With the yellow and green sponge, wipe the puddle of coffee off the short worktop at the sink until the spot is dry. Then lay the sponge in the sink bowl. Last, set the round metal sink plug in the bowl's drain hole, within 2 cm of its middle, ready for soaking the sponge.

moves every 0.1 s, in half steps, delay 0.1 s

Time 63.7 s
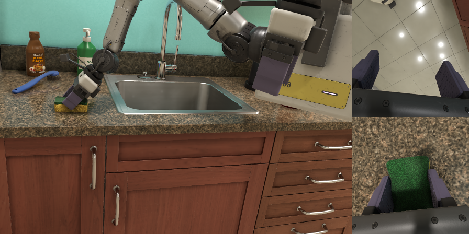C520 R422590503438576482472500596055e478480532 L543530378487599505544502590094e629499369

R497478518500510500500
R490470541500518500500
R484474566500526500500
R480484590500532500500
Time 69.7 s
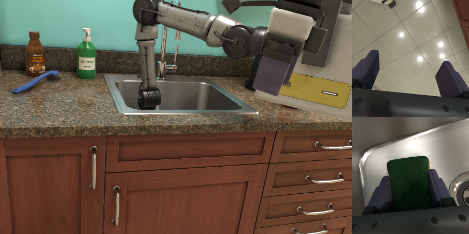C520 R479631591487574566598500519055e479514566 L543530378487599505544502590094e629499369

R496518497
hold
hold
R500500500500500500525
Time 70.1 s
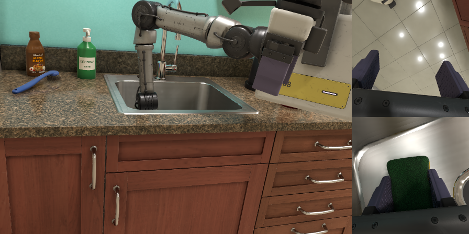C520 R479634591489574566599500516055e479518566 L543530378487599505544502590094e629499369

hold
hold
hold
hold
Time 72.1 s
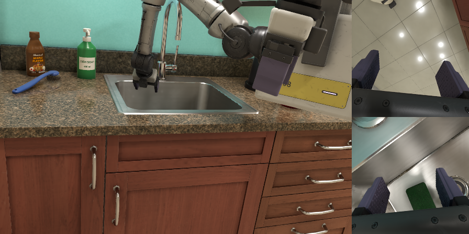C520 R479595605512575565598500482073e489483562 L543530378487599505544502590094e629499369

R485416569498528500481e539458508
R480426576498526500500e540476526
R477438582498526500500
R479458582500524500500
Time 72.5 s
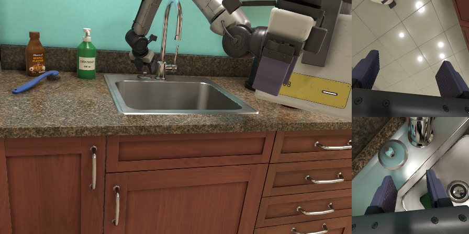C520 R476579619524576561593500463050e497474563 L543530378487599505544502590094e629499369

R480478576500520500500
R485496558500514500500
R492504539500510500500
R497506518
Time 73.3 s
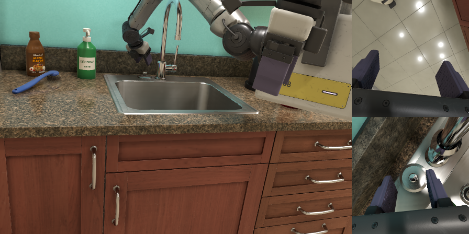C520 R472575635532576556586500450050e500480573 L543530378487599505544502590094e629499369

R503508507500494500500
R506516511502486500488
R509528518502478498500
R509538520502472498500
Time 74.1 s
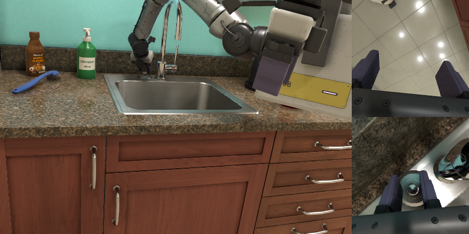C520 R474586639517575564597500475031e497484573 L543530378487599505544502590094e629499369

R500514502
R500504500500496500500
hold
R498500500500500500469
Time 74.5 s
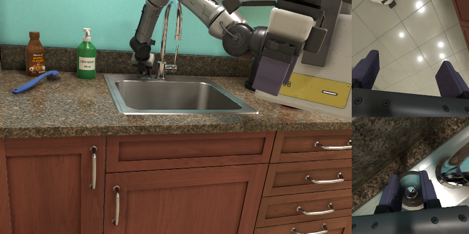C520 R474588640513574566598500480031e494486571 L543530378487599505544502590094e629499369

hold
R500500500
hold
hold
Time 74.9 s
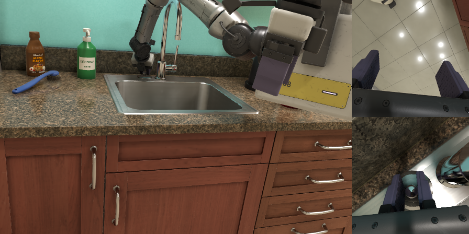C520 R474588640513574566598500480021e494486572 L543530378487599505544502590094e629499369

hold
hold
hold
R494492487
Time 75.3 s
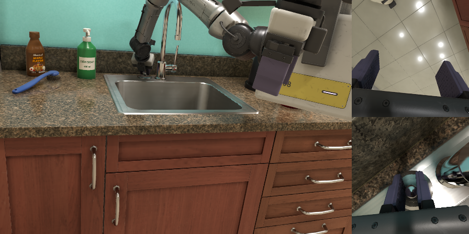C520 R474588640513574566598500480020e494486572 L543530378487599505544502590094e629499369

R488484470
R482474445500498500500
R479468424
R486474407
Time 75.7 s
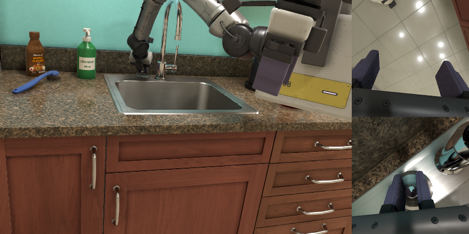C520 R472584632512574566598500481020e495482569 L543530378487599505544502590094e629499369

R498486396
R518506396500498500500
R535526402
R551548417
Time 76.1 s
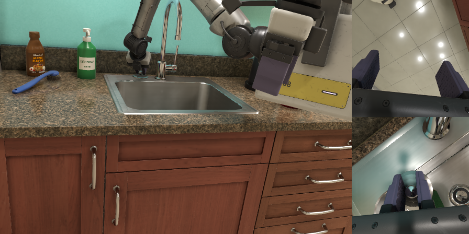C520 R472583611512574566598501482020e495474561 L542530378487599505544502590094e629499369

R561562430
R565574445498498498500
R567580456
R566584466500498500500
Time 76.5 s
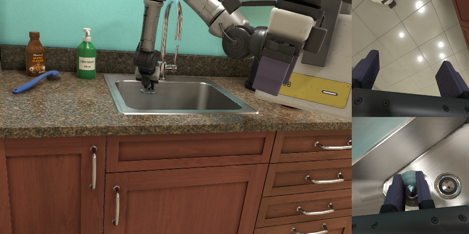C520 R485596597511574566599500483020e490479560 L543530378487599505544502590094e629499369

R565584472
R564588477
R562590481498498500500
R555586486
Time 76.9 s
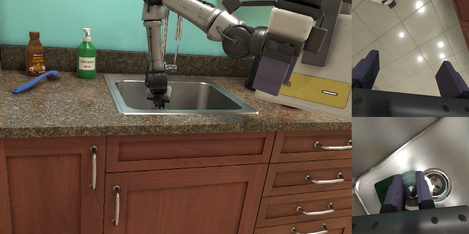C520 R498614592511574566599500484020e484496565 L543530378487599505544502590094e629499369

R546576491500498500500
R533562495
R525548498
R518536499
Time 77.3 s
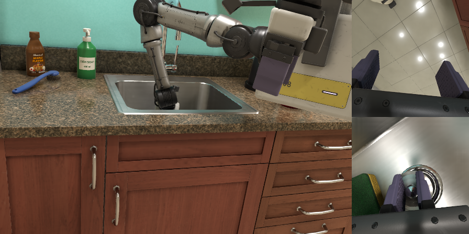C520 R507629590510574566599500485020e480515567 L543530378487599505544502590094e629499369

R514528500
R506518499
R502506500
hold
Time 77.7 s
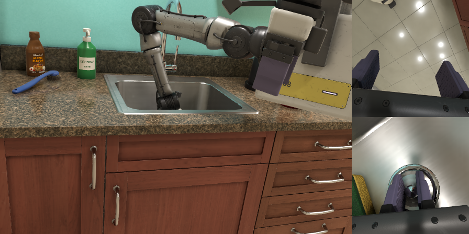C520 R509634590510574566599500485020e479522567 L543530378487599505544502590094e629499369

hold
R500502500
R500504500
hold
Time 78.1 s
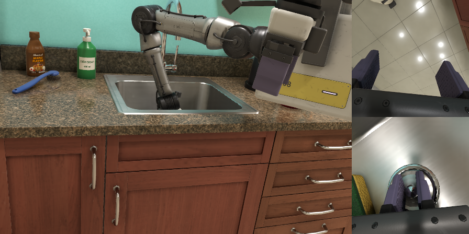C520 R509634590510574566599500485020e479522567 L543530378487599505544502590094e629499369

hold
R500504500500498500516
hold
hold
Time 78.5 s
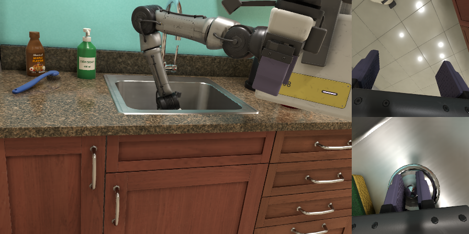C520 R509634590510574566599500486020e479522567 L542530378487599505544502590094e629499369

hold
hold
R500500500
hold
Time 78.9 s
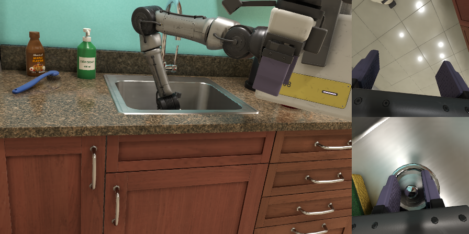C520 R509634590510574566599500486036e479523567 L543530378487599505544502590094e629499369

hold
R500492500500500500520
R500478500
R497456504
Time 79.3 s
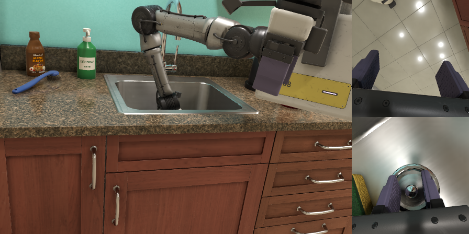C520 R509633590510574566599500486036e479522567 L543530378487599505544502590094e629499369

R497438506502500500500
R494422511e518414503
R492410515502502500500
R489404521502502500500
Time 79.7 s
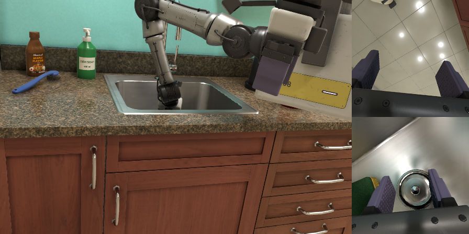C520 R508620591509574567599500486056e481510567 L543530378487599505544502590094e629499369

R488404524504500499500
R488410524
R488420524
R489438521
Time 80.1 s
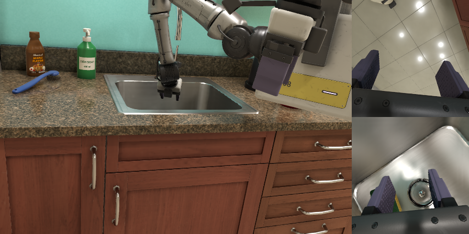C520 R506600596510572568599500486056e487489563 L543530378487599505544502590094e629499369

R492456515502500500500
R495476507
hold
R500498502
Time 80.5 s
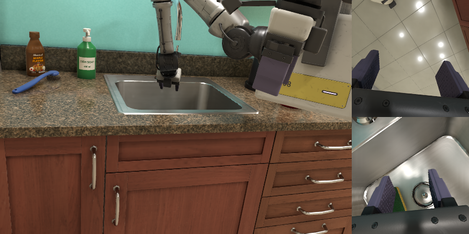C520 R504592599510572569599500486056e490478559 L543530378487599505544502590094e629499369

hold
hold
hold
hold
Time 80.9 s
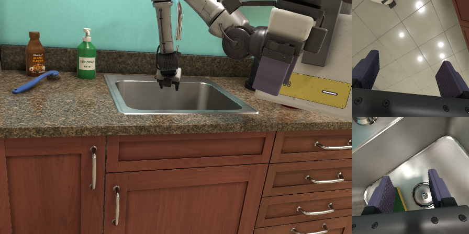C520 R504592599510572569599500486056e490478559 L543530378487599505544502590094e629499369

hold
hold
hold
hold
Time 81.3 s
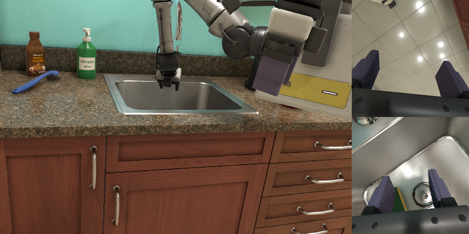C520 R504592599510572569599500486056e490478559 L543530378487599505544502590094e629499369

hold
hold
hold
hold
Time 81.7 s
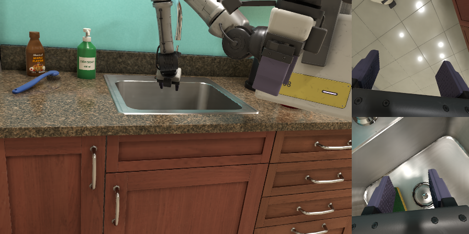C520 R504592599510572569599500486056e490478559 L543530378487599505544502590094e629499369

hold
hold
hold
hold
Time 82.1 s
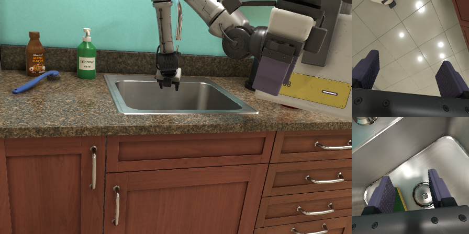C520 R504592599510572569599500486056e490478559 L543530378487599505544502590094e629499369

done
